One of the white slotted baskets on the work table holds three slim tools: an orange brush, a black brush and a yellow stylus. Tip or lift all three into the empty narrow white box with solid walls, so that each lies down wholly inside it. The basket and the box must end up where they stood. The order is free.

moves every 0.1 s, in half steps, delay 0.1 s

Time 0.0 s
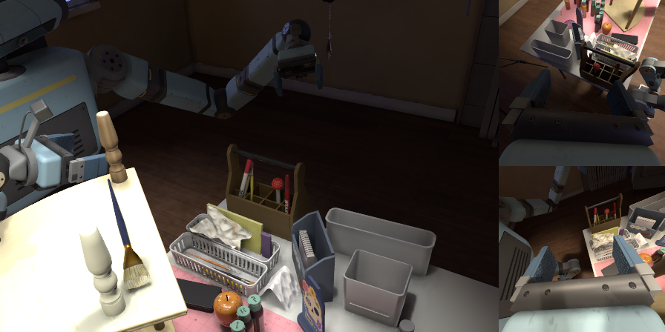C534 R415610430558532575577508436094e350683367 L518625523496550413404520517094e461672604

hold
L500500498
L499500492500500502500
L496502482502498504500
L495504469503498506500
L492504457505498511500
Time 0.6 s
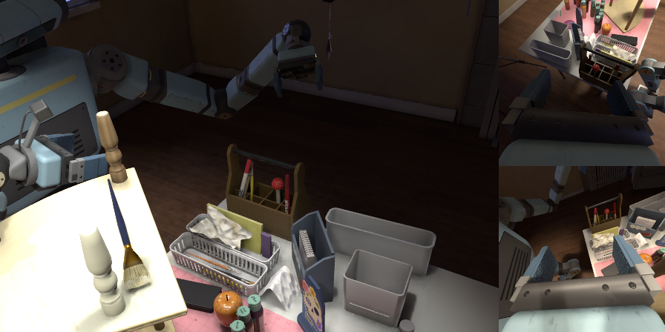C534 R415610430558532575577508436094e350683367 L518625522495550413403519516094e462672603

L489504447505496512500
L484504434505496514500
L479504424506496517500e523488468
L474504415510494517500e527482466
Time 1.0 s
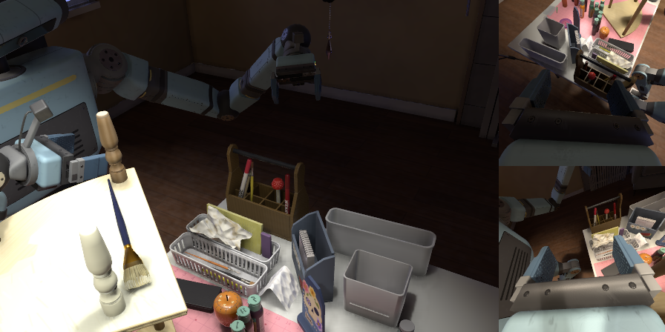C534 R415610430558532575577508436094e350683367 L515626509492553415401509514094e465671598

L466506407512492519500e530482461
L459506400512492519500e530480455
L451506395512490519500e531474451
L444506392514490517500e533468449
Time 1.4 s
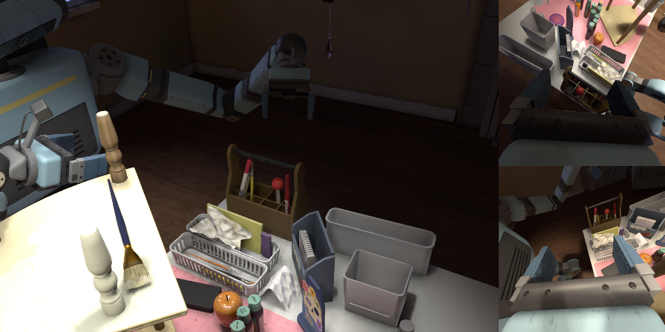C534 R415610430558532575577508436094e350683367 L508628489489559420401494509094e472666589

L438508392517488516500e533464447
L430510393517486516500e533458443
L425514397519484514500e533450443
L421518402519482512500e531444443
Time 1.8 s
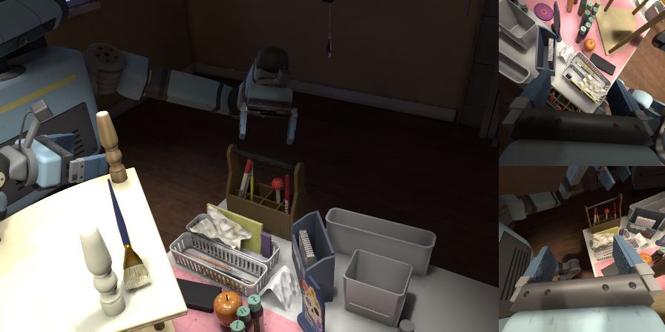C534 R415610430558532575577508436094e350683367 L494630465488567427402481499094e479658577

L418522410519480510500e527440442
L417528418518480506500e525434444
L420536428518478504500e523430446
L425540441518476502500e519426448
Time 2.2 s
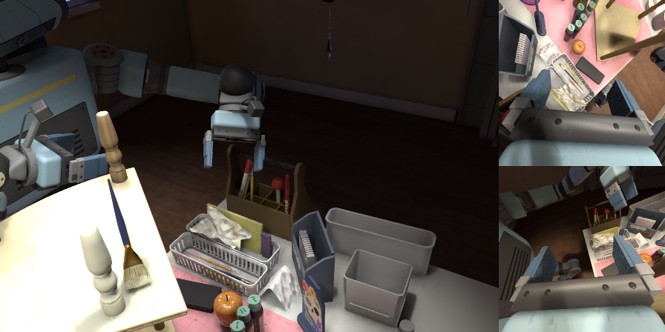C534 R415610430558532575577508436094e350683367 L477635445493577436405476481094e485645564

L432544452516476499500e515422451
L441548462514474497500e510420453
L452552475512474495500e506418456
L463554487511474495500e502416460
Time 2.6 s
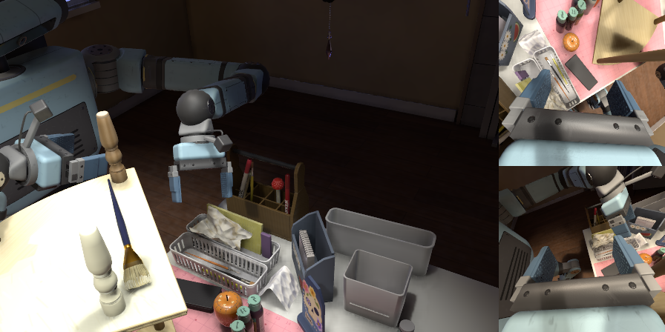C534 R415610430558532575577508436094e350683367 L462645434505584446410480460094e488628552

L474552496509474493500e497418466
L484550503507474491500e495422469
L495548510507474491500e491426469
L506544517505474490500e490428477
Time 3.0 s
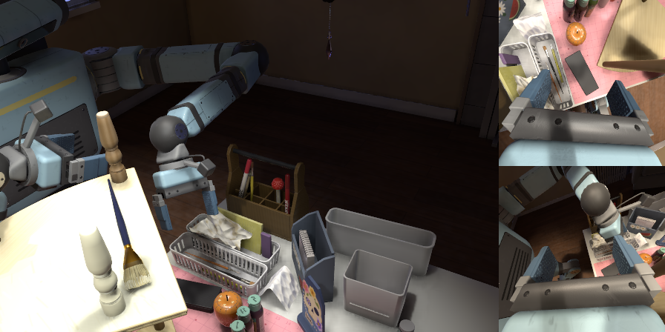C534 R415610430558532575577508436094e351683366 L455657433520587454419488442094e488611545

L512540521503476490500e486434477
L518534524501478490500e486438483
L522528524501478490500e485442485
L524522526501480492500e485448487
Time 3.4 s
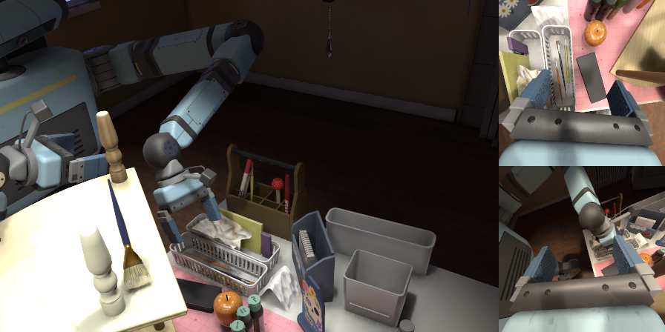C534 R415610430558532575577508436094e350683367 L458666437534585461431495428094e485596540

L524518524501484492500e487454491
L522516522501486494500e487462491
L520512520501488494500e489470493
L517506516500492496500e490476497
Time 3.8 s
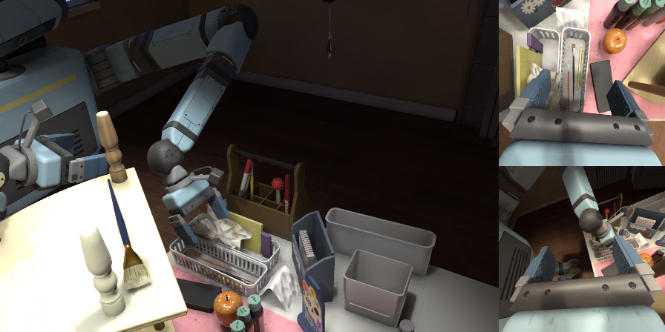C534 R415610430558532575577508436094e350683367 L463670442544583466441499419094e482586538

L511504511500496498500e494484499
L506502505500496498500e496492496
hold
L500500500500500500500
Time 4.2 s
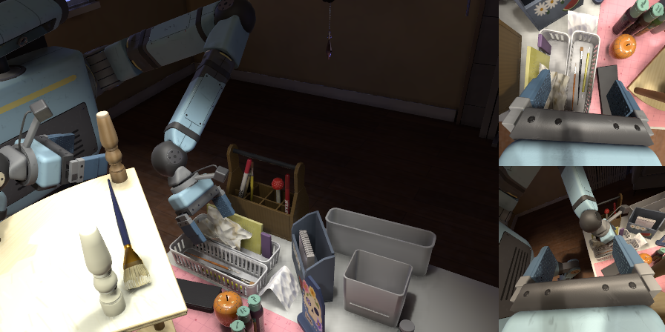C534 R415610430558532575577508436094e350683367 L466671445548582468445500417094e481582537

hold
hold
L504506496502500502460
L509512493504498504460
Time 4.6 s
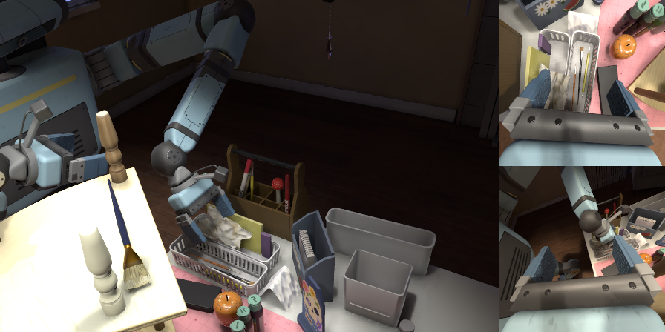C534 R415610430558532575577508436094e350683367 L466671445548582468445500417094e481582537

L513514493503498506460
L513514491503498506460
L513514491503498506460
L515516491503498506462
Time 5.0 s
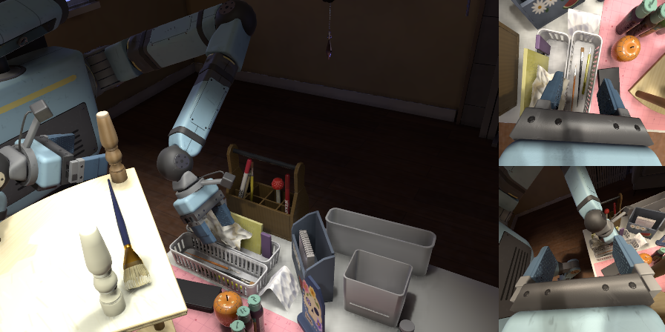C534 R415610430558532575577508436094e350683367 L468674443545585471446500416050e481585536

L521522488505498509500
L526530482507496511500e502518482
L536546475508494517500e502530474
L543560472512494519500
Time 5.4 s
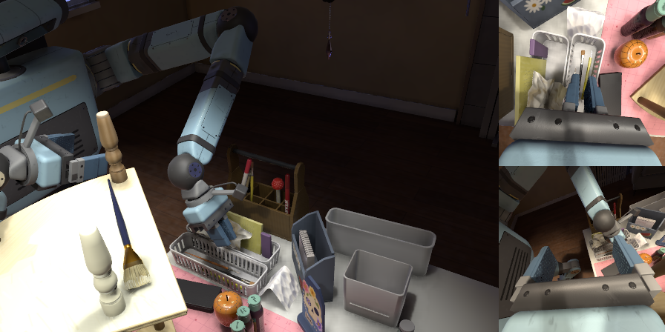C534 R415610430558532575577508436094e350683367 L473679440540589476448500415012e482588534

L538572479512496519500
L523574486510498519500
L509564493507498515500
L502552498503498508500
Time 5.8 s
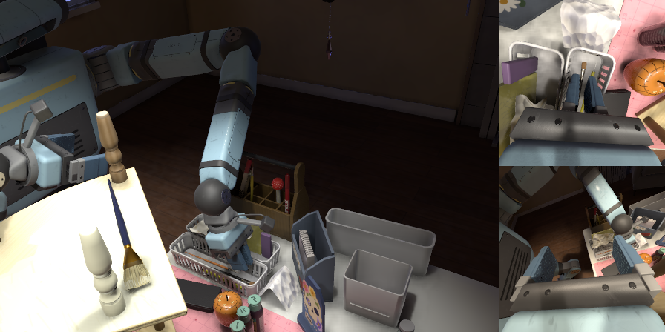C534 R415610430558532575577508436094e350683367 L480694435526595485451500413012e483600528

L500536500502500502500
L500524500
L500510500500500500500
hold
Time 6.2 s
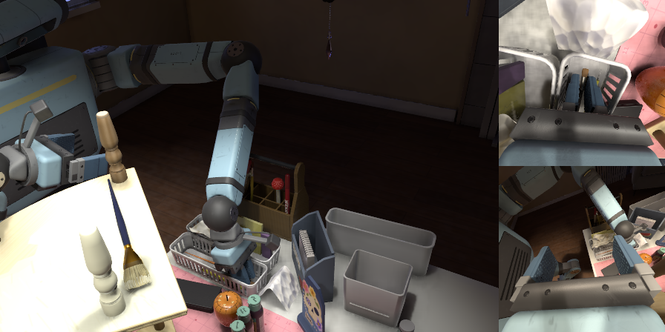C534 R415610430558532575577508436094e350683367 L481703435523596487451500413012e483606526

L500502500500500500487
hold
hold
hold
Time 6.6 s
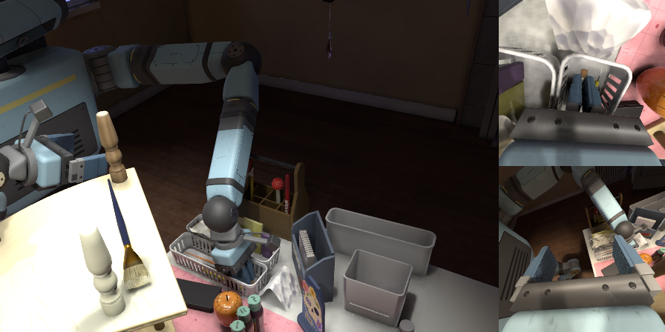C534 R415610430558532575577508436094e350683367 L481703435523597487451500413006e483607526

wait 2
L500486500e498484500
L500466498498500498500
L500436496495500491500
L500418496493500485500
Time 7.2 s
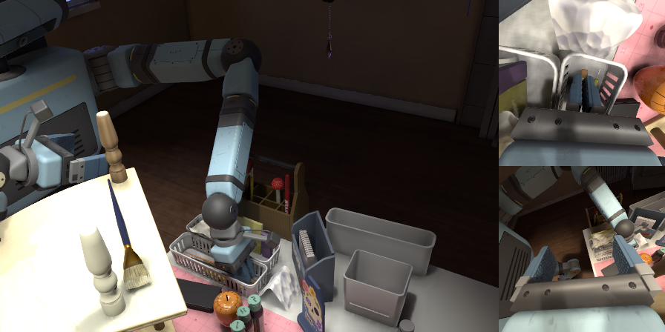C534 R415610430558532575577508436094e350683367 L481699435523596487451500413006e483604526

L500428496493500485500
L500452498495500491500
L502478498496500496500
hold
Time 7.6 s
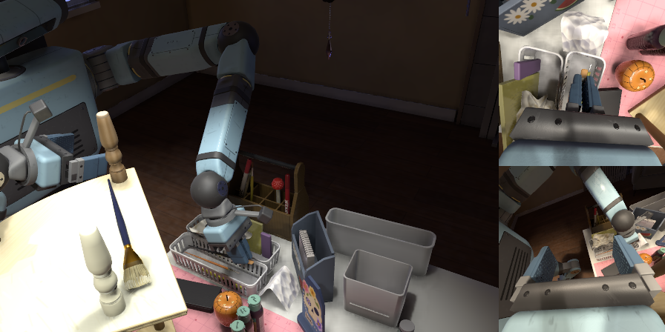C534 R415610430558532575577508436094e350683367 L481685434532593482451500413006e482594529

hold
hold
hold
L504484502500500498500e496484500
L510464501498500496500
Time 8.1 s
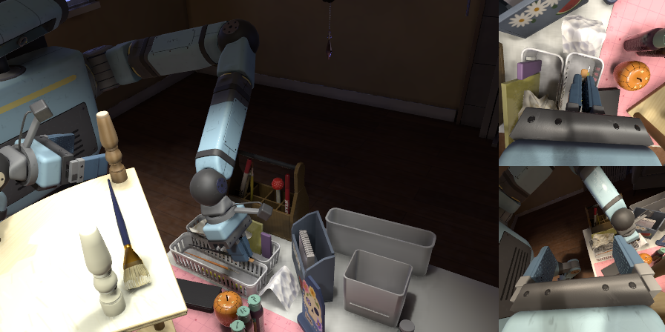C534 R415610430558532575577508436094e350683367 L481684434533593481451500413006e482594529

L518436502497500494500
L528416503495500491500
L540408504493500489500e493452533
L552412505495500489500e493458533
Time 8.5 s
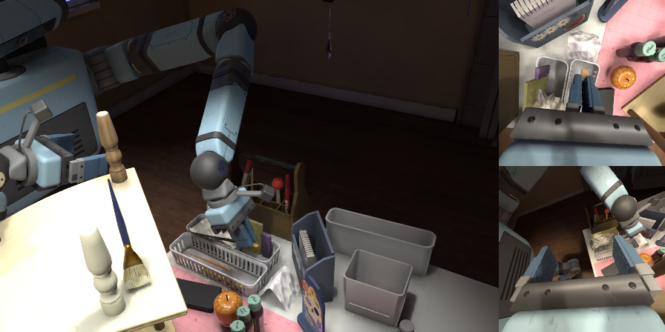C534 R415610430558532575577508436094e350683367 L485671434537590479451500413006e481587533

L570426508497500490500e497472534
L583446510497498492500e501488532
L595466511496498496500e504500526
L599482513498498498500
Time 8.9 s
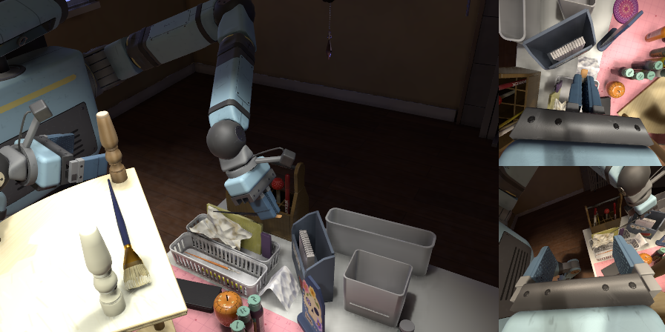C534 R415610430558532575577508436094e350683367 L499655436544587476451500413006e481580541

L601492513498498496500
L603498514
L603498514
L601498513498500498500
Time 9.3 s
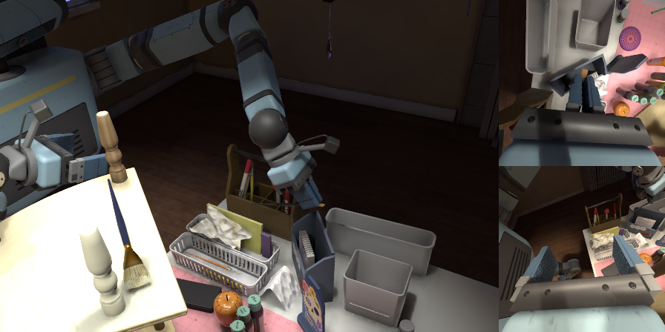C534 R415610430558532575577508436094e350683367 L522652438546586476453500412006e483584544

L601498511498498498500e505522492
L601498513498498498500
L601496511498498496500
L601500511
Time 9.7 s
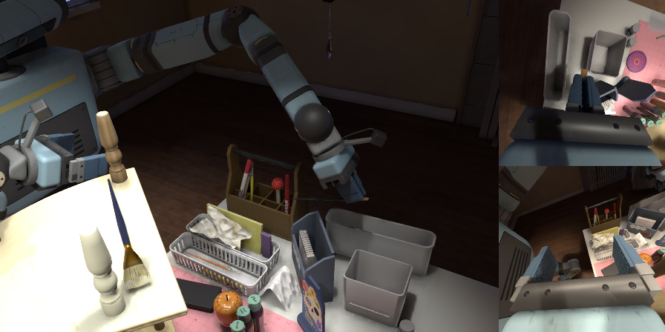C534 R415610430558532575577508436094e350683367 L544652441546585475453500412006e484590542

L599508511
L589516510498498498500
L560526507
L528528503
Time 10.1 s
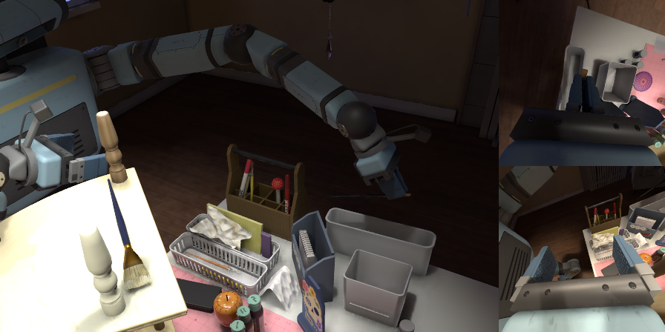C534 R415610430558532575577508436094e350683367 L566653444548584475454500411006e485600535

L506518499
hold
hold
L500500500
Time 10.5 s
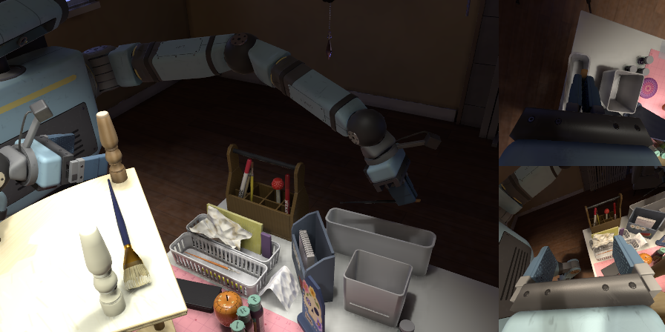C534 R415610430558532575577508436094e350683367 L569657444548584475454500411006e485604533

L500504500
L500514500
L502528502500500498500
L502554504
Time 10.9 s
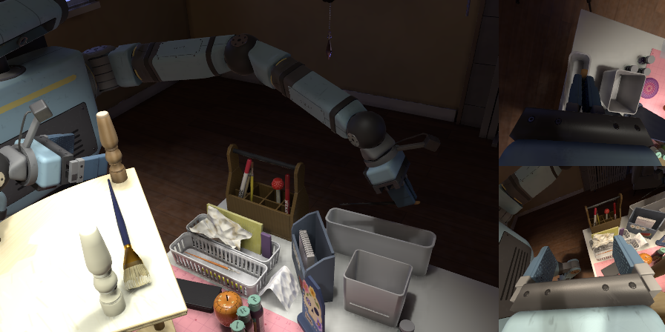C534 R415610430558532575577508436094e350683367 L569659444548584475455500411006e485604533

L502576504498500498500
L502588500498500496500
L502586500498500496500
L498574500
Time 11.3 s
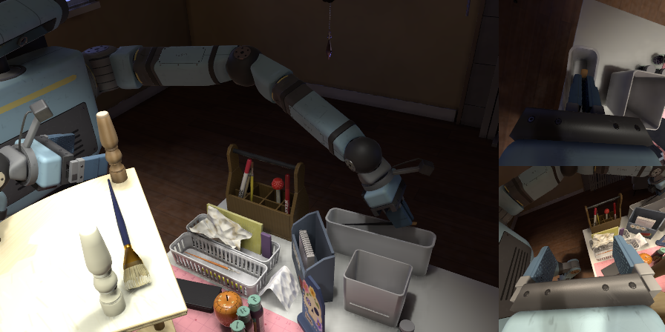C534 R415610430558532575577508436094e350683367 L570673445550583475454500411006e486612532

L498558500
L500540498
L500524500498500500510
L498512500498500500506
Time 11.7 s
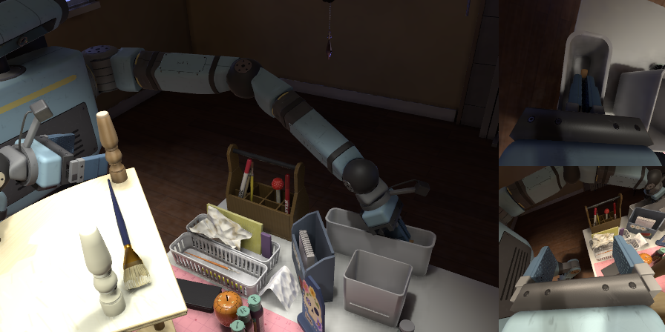C534 R415610430558532575577508436094e350683367 L570687445551582474455500411006e485619530

L500504502
L500500500
hold
hold
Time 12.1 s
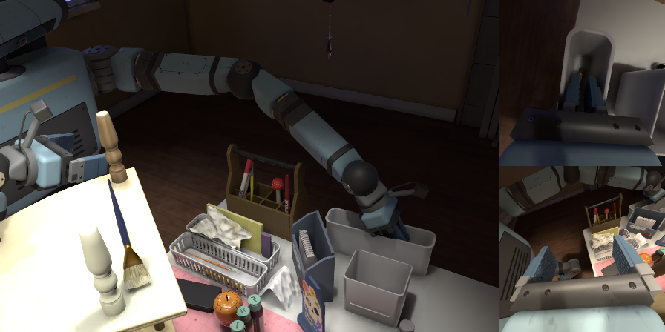C534 R415610430558532575577508436094e350683367 L570688445551582474455500411012e485620531

hold
hold
L500482500
L500458500
L500428500502500500500e499450508
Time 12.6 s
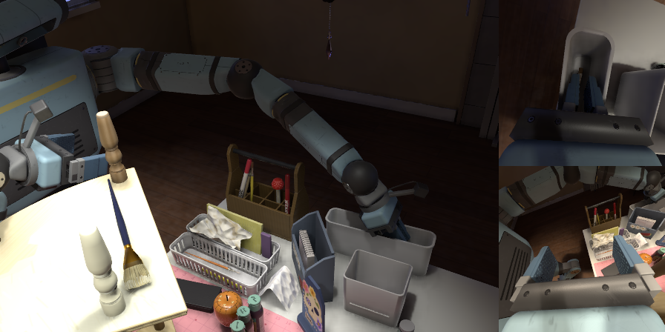C534 R415610430558532575577508436094e350683367 L570687445551582474455500411012e485619531

L496406500e501440512
L486396501e504440522
L470404503500500502500e501434532
L439430504500502502500
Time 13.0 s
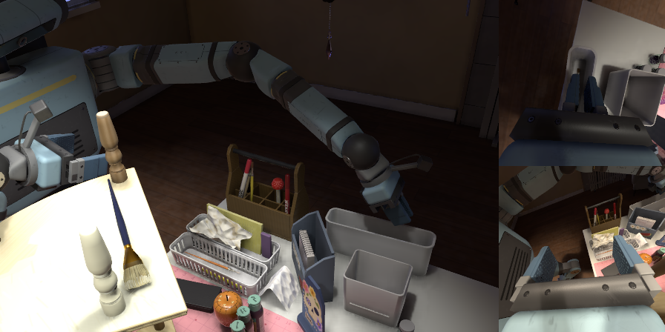C534 R415610430558532575577508436094e350683367 L568668445551582474455500411012e486607534

L411458504500504502500
L399484505500504500500
L395498506500504500500
L391506506500504500500
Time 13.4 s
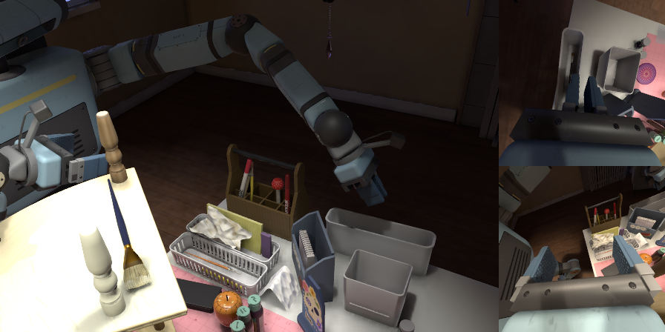C534 R415610430558532575577508436094e350683367 L551657446550582473453500412012e486594545

L391506504500506500500
L391506504e492470523
L391506506500504502500e492472519
L391506506500506502500e493476513
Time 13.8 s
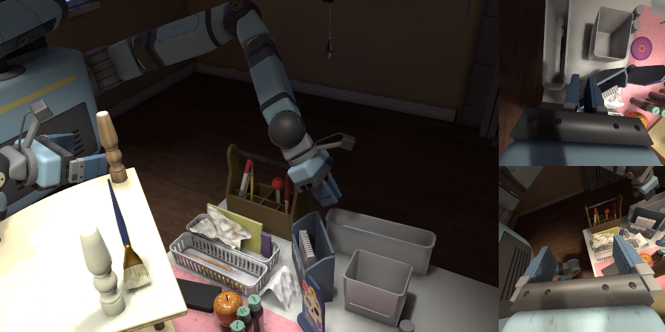C534 R415610430558532575577508437094e350683367 L527658447550582471450500413012e484587553

L391508506
L391512504502504500500
L391516504500504500500e497488494
L393522504e497492486
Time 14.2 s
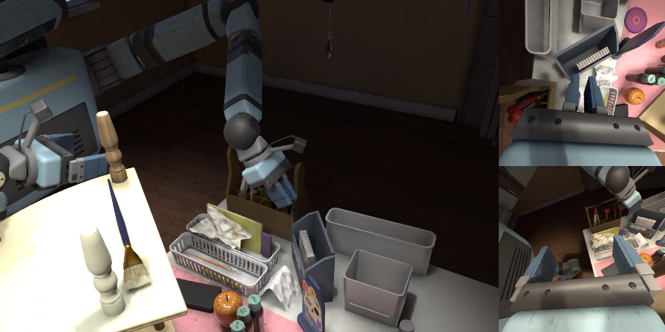C534 R415610430558532575577508437094e350683367 L504659449549582470447500415012e483582555

L395526504500502500500e498498478
L395532504e499504470
L399536505e501508464
L401540505e502514456
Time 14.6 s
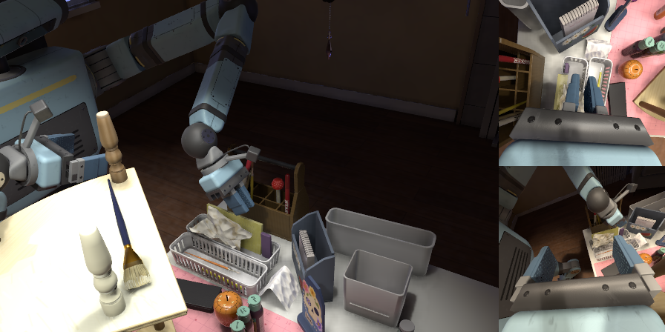C534 R415610430558532575577508436094e350683366 L480665450549581468446500416012e482582551

L407542506e501518450
L427532503e500516458
L452520502e499510470
L478510502
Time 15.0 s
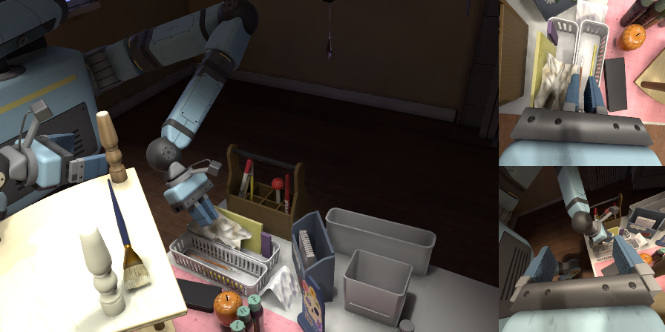C534 R415610430558532575577508436094e350683367 L462672452549582469446500416012e482585541

L494504501
hold
hold
L511512491505500507500
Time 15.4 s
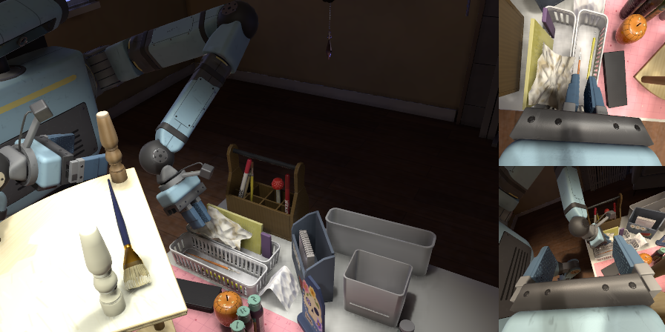C534 R415610430558532575577508436094e350683367 L458674452548582469446500416012e482586539

L522528482511498511500
L535546473516496518500
L543562470522496524500
L538572475524496524500e503540466
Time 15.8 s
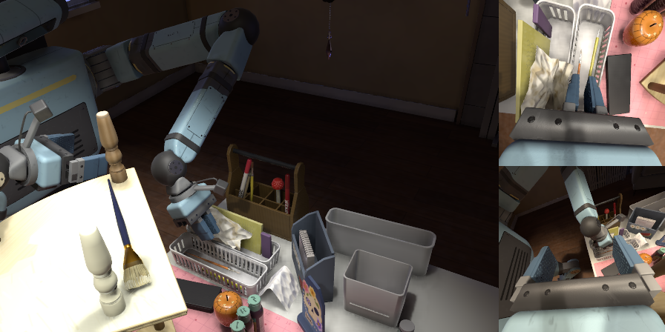C534 R415610430558532575577508436094e350683367 L463682447540589478447503415012e483589536

L530576485520496520500e501544464
L517570494515498513500e502544474
L508562501511500509500e502540480
L502544502506500505500
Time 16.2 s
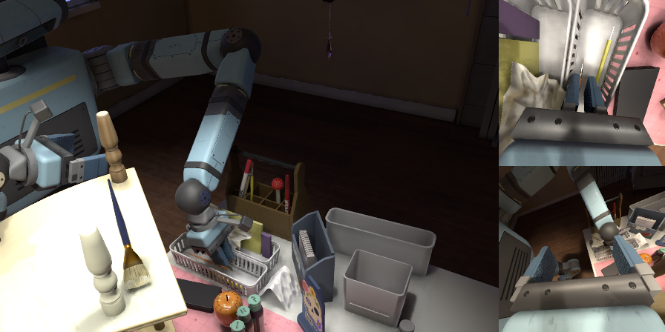C534 R415610430558532575577508436094e350683367 L469698445528596492448508415012e483599529

L500526502
L500512502
hold
L500502500
L500502500500500500488
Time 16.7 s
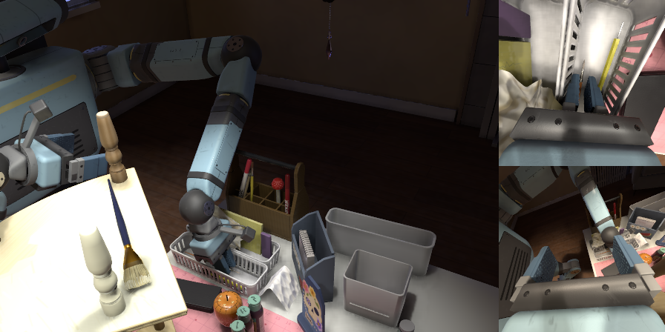C534 R415610430558532575577508436094e350683367 L469702445527596493448508415012e484603527

hold
hold
hold
hold
